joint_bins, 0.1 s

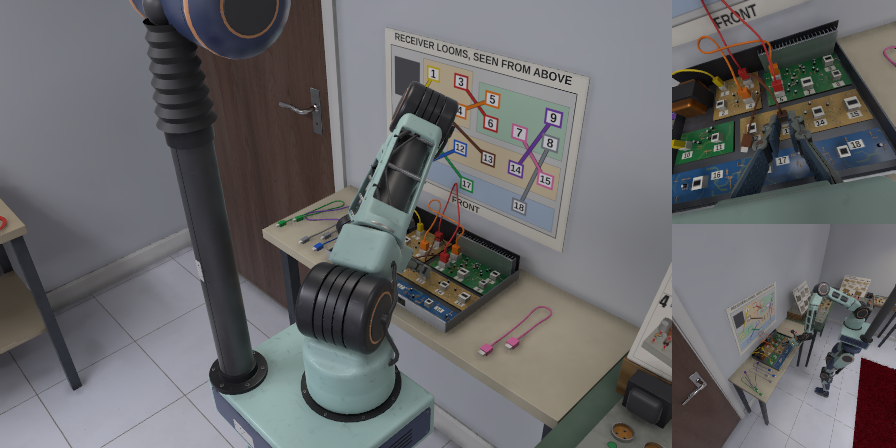R joints -21 63 29 111 -126 57 -32, 520 311 55, 71 1 -70, 1 -100 0, 15. Torso joints 444. Base. Camera -393 -520 991, 52 65 -55, 75 -66 -6

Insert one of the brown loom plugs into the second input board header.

128 129 128 127 128 128 128 0 128 128 128 128
